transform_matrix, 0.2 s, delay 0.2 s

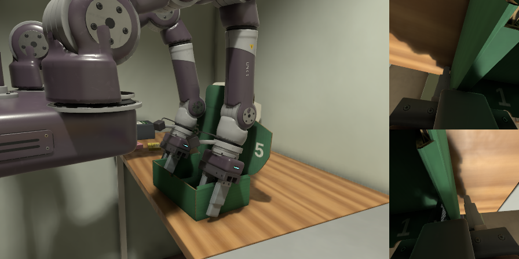R 307 -160 26, -37 4 -93, -10 -99 0, 39. L 330 63 26, -45 5 -89, -11 -99 0, 19. Base. Camera -80 -589 323, 62 76 -20, 78 -63 1
right matrix: 0.924 -0.103 -0.369 0.307 -0.094 -0.995 0.042 -0.160 -0.372 -0.005 -0.928 0.026; gripper: 0.039
left matrix: 0.887 -0.109 -0.448 0.330 -0.097 -0.994 0.050 0.063 -0.451 -0.001 -0.893 0.026; gripper: 0.019
base: 0.000 0.000 0.000

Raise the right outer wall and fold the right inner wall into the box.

right matrix: 0.925 -0.101 -0.367 0.305 -0.093 -0.995 0.039 -0.164 -0.369 -0.002 -0.929 0.023; gripper: 0.033
left matrix: 0.876 -0.107 -0.470 0.329 -0.094 -0.994 0.051 0.064 -0.472 -0.001 -0.881 0.023
